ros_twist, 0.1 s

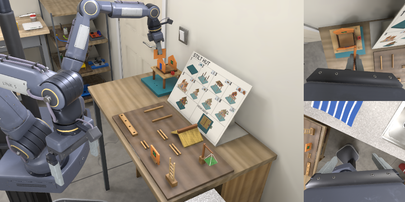R 290 -402 303, 0 0 -100, -50 -87 0, 110. L 469 518 236, 19 6 -98, 30 -95 1, 5. Base. Camera 511 -907 827, -5 84 -54, 100 6 0

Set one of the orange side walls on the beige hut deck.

right_twist: {linear: {x: 0.000, y: 0.000, z: 0.000}, angular: {x: 0.00, y: 0.00, z: 0.00}}
right_gripper: {position: 0.110}
left_twist: {linear: {x: 0.046, y: 0.220, z: 0.025}, angular: {x: -0.04, y: 0.00, z: 0.53}}
left_gripper: {position: 0.000}
cmd_vel: {linear: {x: 0.000, y: 0.000}, angular: {z: 0.00}}
